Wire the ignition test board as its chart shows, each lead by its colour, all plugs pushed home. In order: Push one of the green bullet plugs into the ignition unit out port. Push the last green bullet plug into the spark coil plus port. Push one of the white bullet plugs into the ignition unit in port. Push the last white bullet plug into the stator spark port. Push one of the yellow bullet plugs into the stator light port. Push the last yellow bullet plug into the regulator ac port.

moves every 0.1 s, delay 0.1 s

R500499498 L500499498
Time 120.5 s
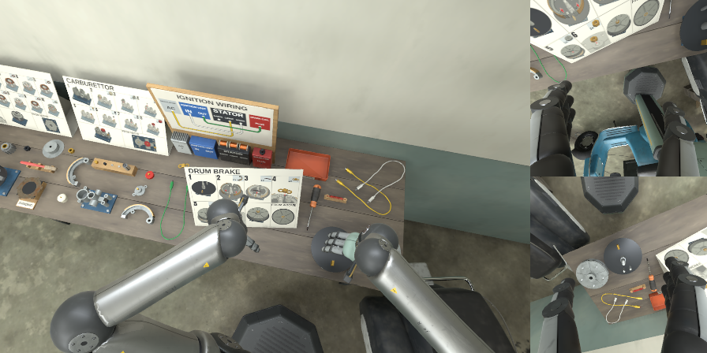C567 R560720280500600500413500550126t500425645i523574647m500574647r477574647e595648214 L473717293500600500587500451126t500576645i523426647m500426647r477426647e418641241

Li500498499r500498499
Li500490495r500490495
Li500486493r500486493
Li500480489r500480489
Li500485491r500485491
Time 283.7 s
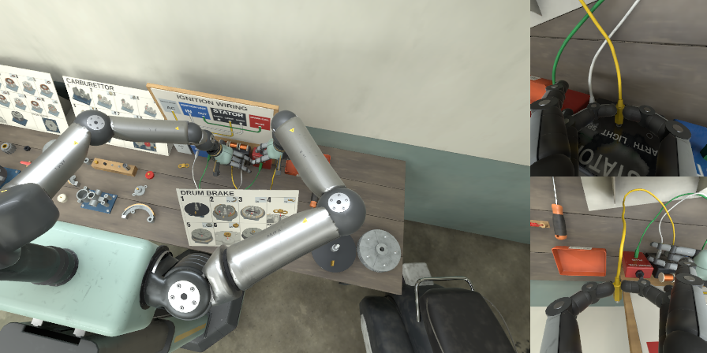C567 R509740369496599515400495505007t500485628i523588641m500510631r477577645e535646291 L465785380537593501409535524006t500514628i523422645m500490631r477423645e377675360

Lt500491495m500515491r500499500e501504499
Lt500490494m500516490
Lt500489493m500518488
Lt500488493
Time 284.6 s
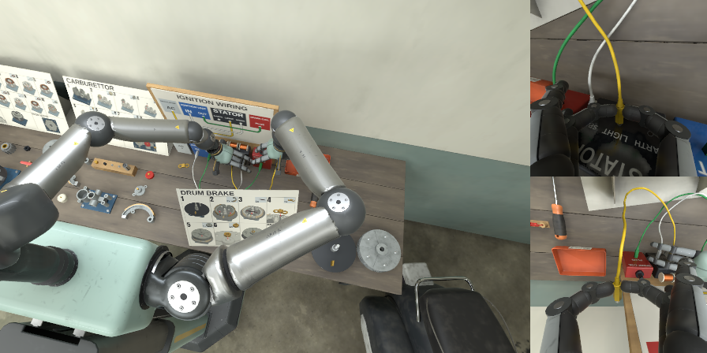C567 R509740369496599515400495505007t500485628i523588641m500510631r477578645e535646291 L465785381536593499410535527006t500514629i523422645m500491630r477422645e377677360

L503497506501503499500
L502497508
L502497509
L503497509
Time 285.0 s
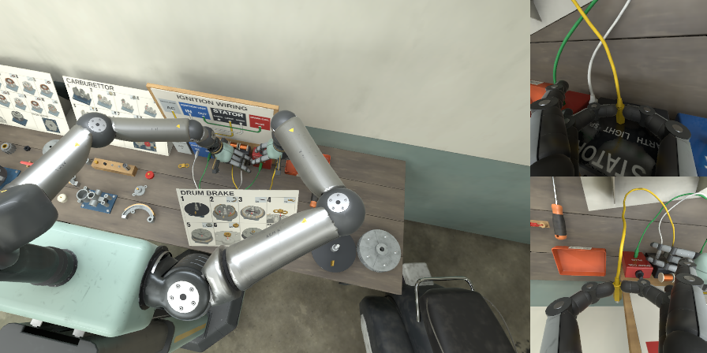C567 R509740369496599515400495505007t500485628i523588641m500510631r477578645e535646291 L466785382536593498411535530006t500514629i523422645m500491630r477422645e378677360

L503497509500500500500
hold
Le504505497
L502497506
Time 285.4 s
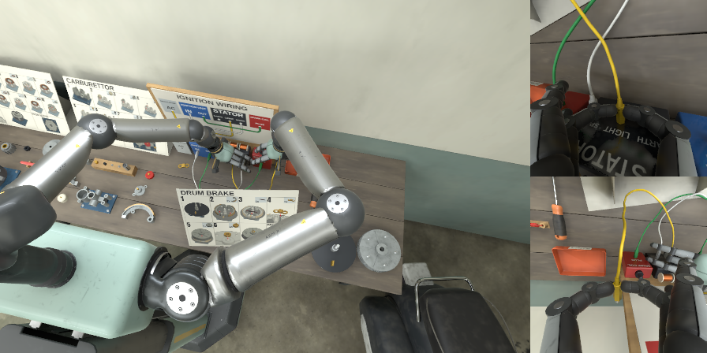C567 R509740368496599515400495505007t500485628i523588641m500510631r477578645e535646291 L466785382536593498412535531006t500514629i523422645m500491630r477422645e379677359

L501497503
L501497500
L501497498
hold
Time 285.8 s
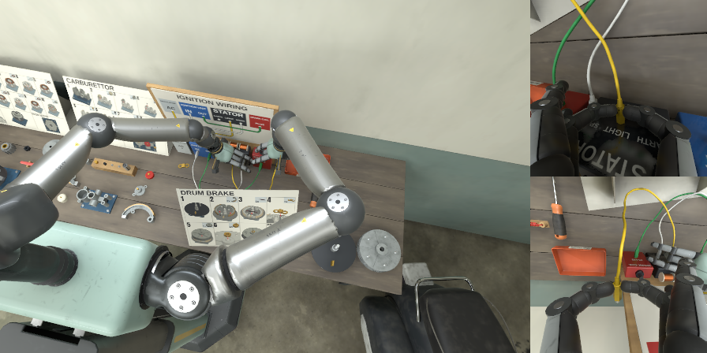C567 R509740369496599515400495505007t500485628i523588641m500510631r477578645e535646291 L466785382536593498412535531006t500514629i523422645m500491630r477422645e377678360

hold
hold
Lt500494496m500510494
L501497500t500500499m500501500
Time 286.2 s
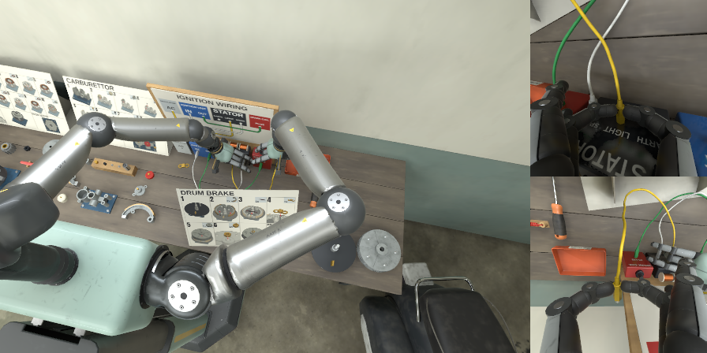C567 R509740369496599515400495505007t500485628i523588641m500510631r477578645e535646291 L466785382536593498411535531006t500514629i523422645m500491630r477422645e377678360

Lt500501500m500499500
L501498501
L501498502t500501500m500499500
Lm500499500
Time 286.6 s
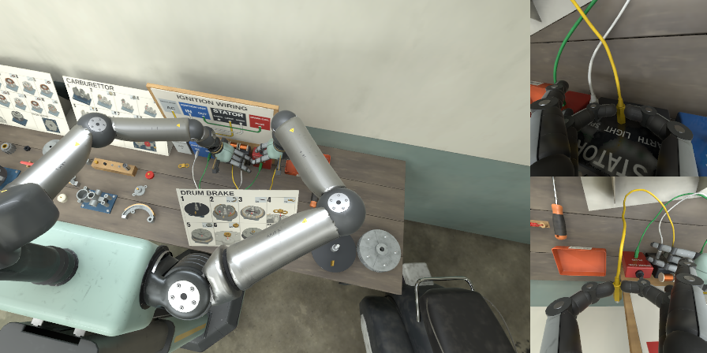C567 R509740369496599515400495505007t500485628i523588641m500510631r477578645e535646291 L466785382536593498412535531009t500516629i523422645m500490631r477423646e377678360

L501498502t500504500i500498499m500494500r500497499
Lt500508501i500487493m500491500r500493497
Lt500508501i500486492r500481489
Lt500504500i500486492r500480487
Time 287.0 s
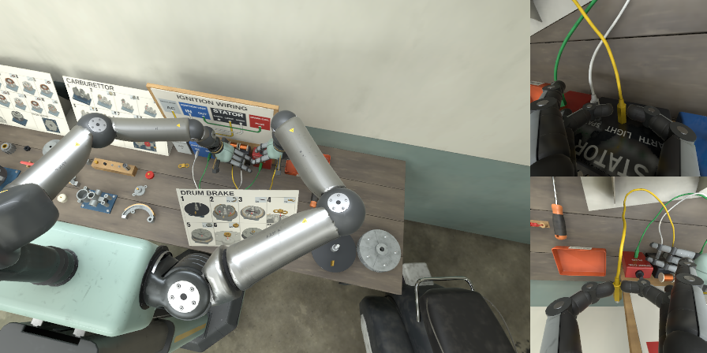C567 R509740369496599515400495505007t500485628i523588641m500510631r477578645e535646291 L466785382536593498412535531020t500521629i523415642m500484631r477419645e377678360

Lt500500499i500487491r500476480
L499496501t500497500i500490492r500480482
L496490500
L491484498t500498500i500496496r500490489
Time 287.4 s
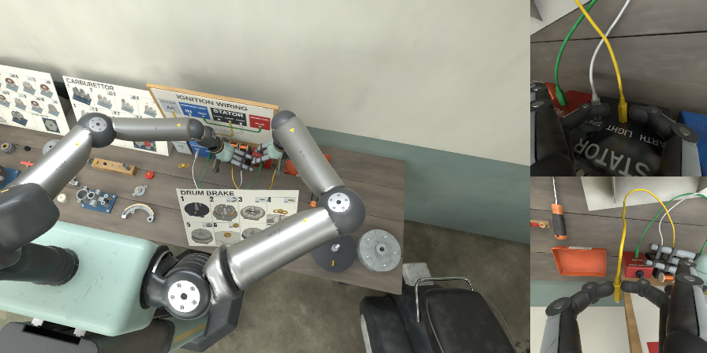C567 R509740369496599515400495505007t500485628i523588641m500510631r477578645e535646291 L466784382536593498412535531024t500522629i523401633m500481631r477395627e377678360

L488478496r500500499
L486471495i500496496r500506507
L477461495501500501500r500507507
L467454494501500502500r500503503
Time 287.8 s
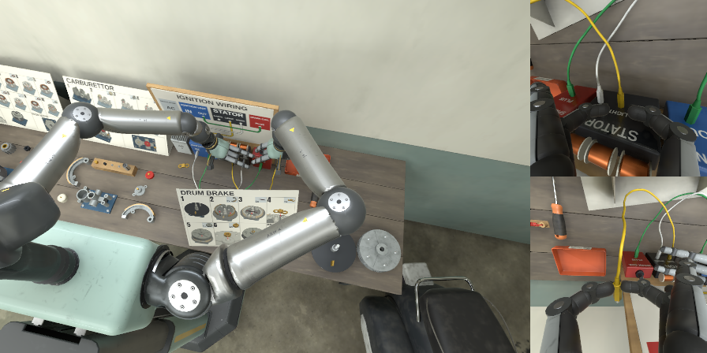C567 R509740369496599515400495505007t500485628i523588641m500510631r477578645e535646291 L461773381536593499411535531023t500521629i523402633m500481631r477395626e371671363

L458453494502500504500r500502502
R496498500 L453456494503500506500i500494494
R487493503 L449460495504500506500r500501501
R475488506501500500500 L446464495503500506500i500496496e463465497
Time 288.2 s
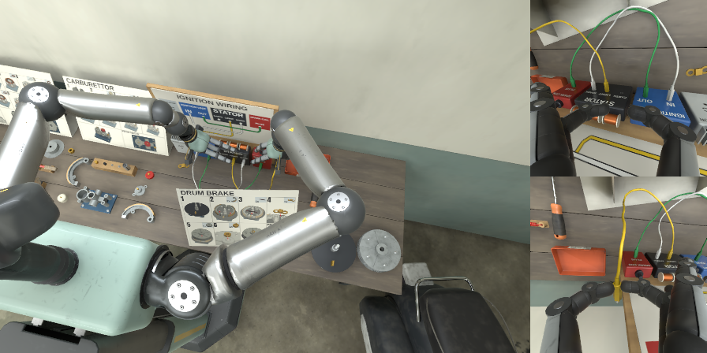C567 R508740369496599515400495505007t500485628i523588641m500510631r477578645e535646291 L442754380530595503409528532023t500521629i523402633m500481631r477397629e354655367

R460484510 L443469497503500506500i500496496
R450482514502500500500 L440474498502500505500
R444485514 L438480499501500504500i500496496
R444489513501501500500e474489533 L438484500501499504500e453486488
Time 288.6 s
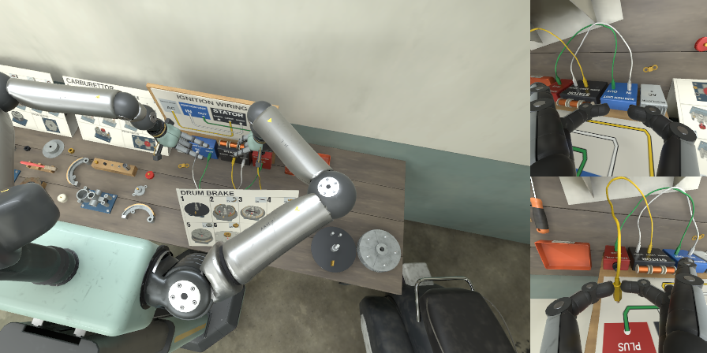C567 R494734374496598517400495505007t500485628i523588641m500510631r477578645e530643299 L421742379524597508408520533023t500521629i523402633m500481631r477397629e334642365

R443494511501502500500 L436486500501499504500e452487484
R444497510m500492495 L437488499500499504500e451490481
R442500509500501500500 L436488499500499503500i500496496e451496478
R443502510500502500500m500493496 L438488500501499503500e452498475
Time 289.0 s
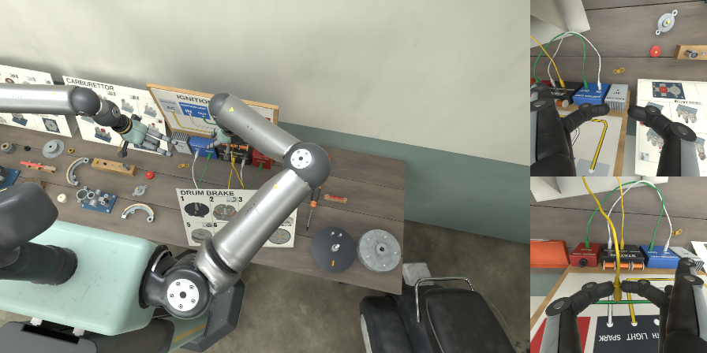C567 R466731380497598518400495507007t500485628i523588641m500510631r477578645e518639313 L390736380518598510406514532023t500521629i523402633m500481631r477397629e312636357

R443507509 L437488500501499503500e454500472
R445511508500501501500 L438488500500499503500e456503470
R446518505500501501500 L438488500500499503500i500494494e458506468
R450524504499501501500 L440488500501499504500e462509468
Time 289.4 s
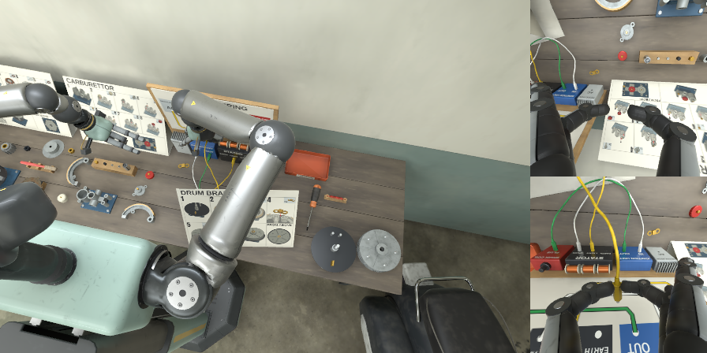C567 R441736385497598518401495510007t500485628i523588641m500510631r477578645e501639328 L362730381515598511405510531023t500521629i523402633m500481631r477397629e289636344

R453531503499501501500 L445488500i500496496e469510470
R457535502499501501500m500492495 L453491500500499503500i500496496
R460538501499501501500t500505497m500490494 L466493500
R463541500499501501500t500506496m500489493 L478495500i500496496
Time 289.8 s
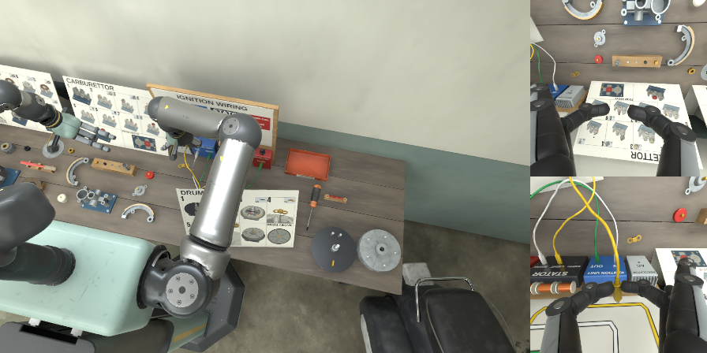C567 R421750386497599515401495511007t500485628i523588641m500510631r477578645e483648338 L339726382511599513405507530023t500521629i523402633m500481631r477397629e274641330

R468545500t500507496m500488492 L490496499
R472548500500501501500t500508496m500486492 L498498499
R481548499t500509495m500485491e472532504 L502499499501500501500
R488547499 Li500496496
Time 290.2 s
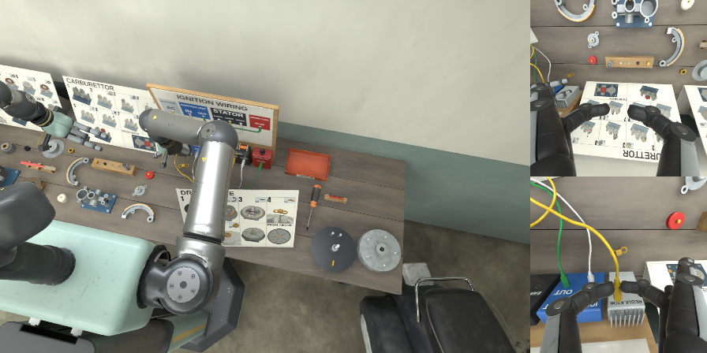C567 R407770387496599514401494513006t500486628i523588641m500509630r477578645e468663343 L334725383510599513405506530023t500521629i523402633m500481631r477397629e271644327

R495537499t500510495m500485491
R499525498
R502512498
Rt500507497m500489494r500499500 Li500496496
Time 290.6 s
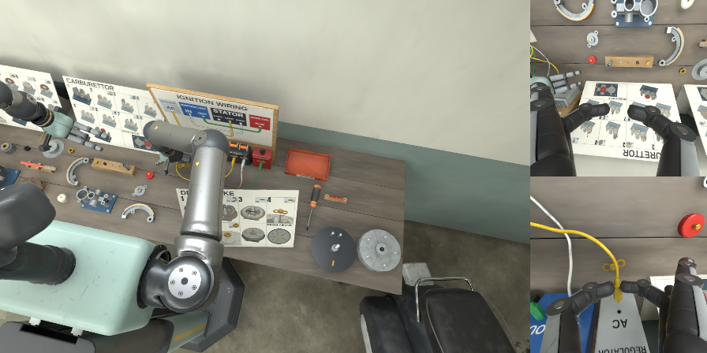C567 R404785387496599514401494513006t500486628i523588641m500509630r477578645e461674343 L334725383509599513405505530023t500521629i523402633m500481631r477397629e271644327

Rt500504498m500493496
hold
hold
Rm500492496 Li500496496
R501499499
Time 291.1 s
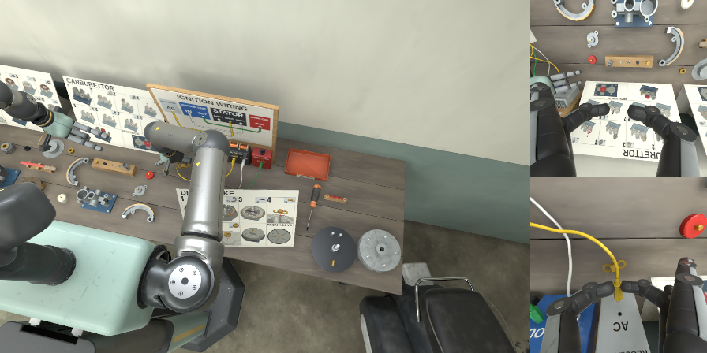C567 R405785387496599514401494513006t500486629i523588641m500510631r477577645e461674343 L334725383509599513405505530023t500521629i523402634m500481631r477397629e271644327

R503499499 L502498498
hold
Li500496496
hold
L501499499
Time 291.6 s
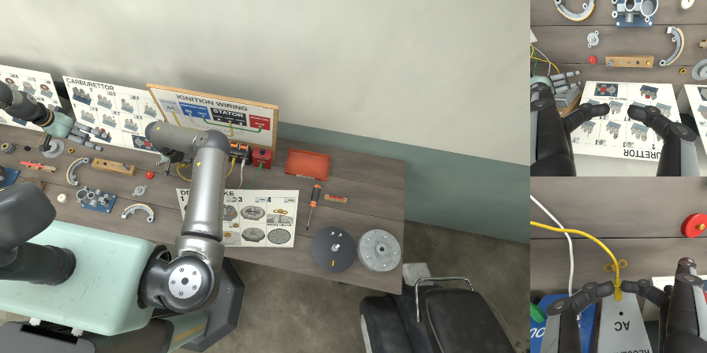C567 R405785387496599514401494513006t500486628i523588641m500510631r477577645e462674343 L335725382509599513405505530023t500521629i523403634m500481631r477397629e271643327

Rt500505497m500491495r500501500
R501498504500501500500 Li500496497
R501498510501502500500
R500498513501502500500
R500498511501502500500 Li500496496
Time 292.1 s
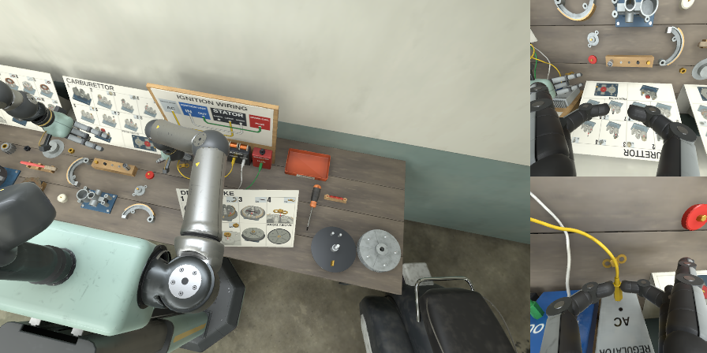C567 R405785390496599515401494515006t500486628i523588641m500510631r477578645e461675343 L335725383509599513405505530023t500521629i523401632m500481631r477397629e271643327

R500498507
Li500496497
Li500498498
Li500497497
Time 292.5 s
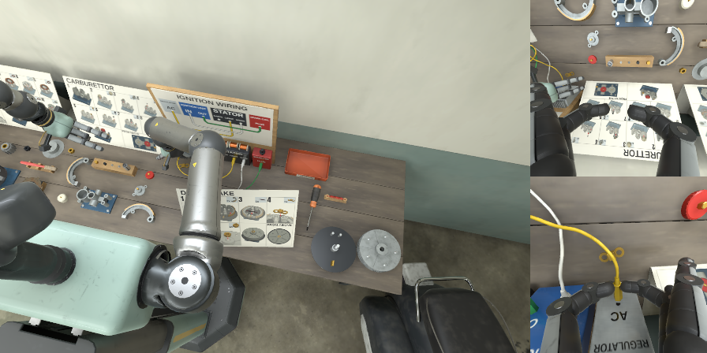C567 R405785393497599515401494516006t500486628i523588641m500510631r477578645e458675343 L335725383509599513405505530023t500521629i523399631m500481631r477397629e271643327

hold
hold
R502499501500501500500
R502499503500502500500
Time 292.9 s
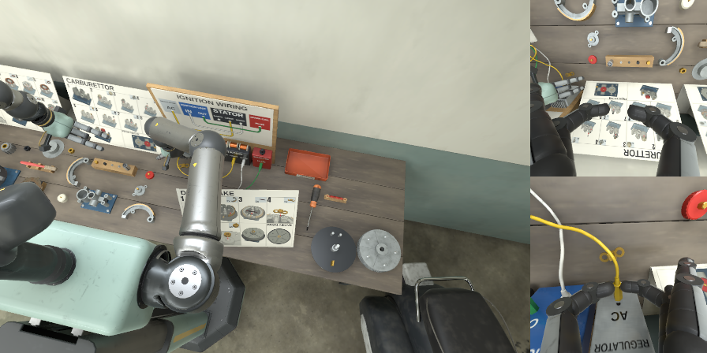C567 R405785393497599516402494516006t500486628i523588641m500510631r477578645e459675343 L335725383509599513405505530023t500521629i523398629m500481631r477397629e271643327

R502500503
R502501502
R502501502501500500500
R502500502
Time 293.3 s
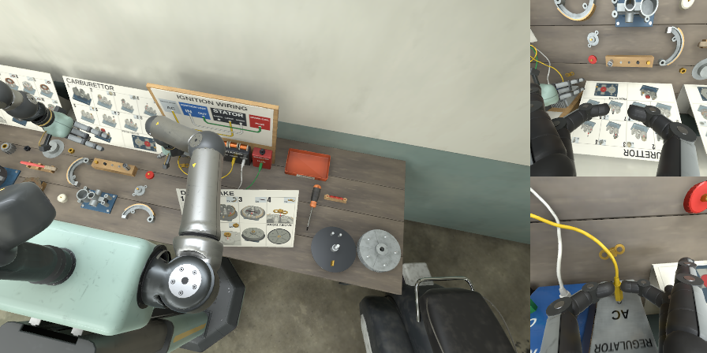C567 R406785395497599515402494518006t500486628i523588641m500510631r477578645e458676343 L335725383509599513405505530023t500521629i523397629m500481631r477397629e271643327

R502499503
R502498503t500507496m500489493
R502497503t500508496m500487492
R502497504t500509495m500485491
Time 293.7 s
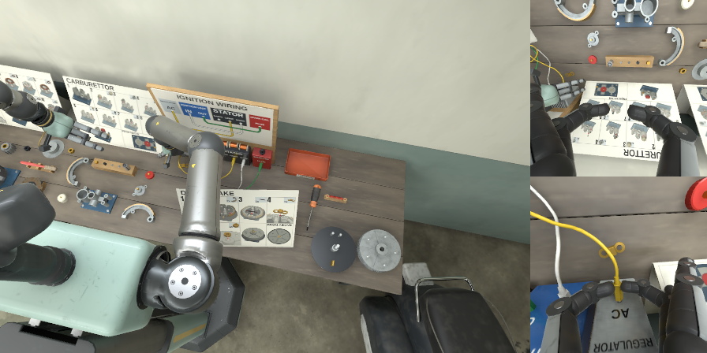C567 R406785396497599516402494518006t500486628i523588641m500510630r477578645e457676343 L335725382509599513405505530023t500521629i523397629m500481631r477397629e271643327

Rt500510494m500483490
Rt500511493m500482488
Rt500512493m500481488
hold
hold
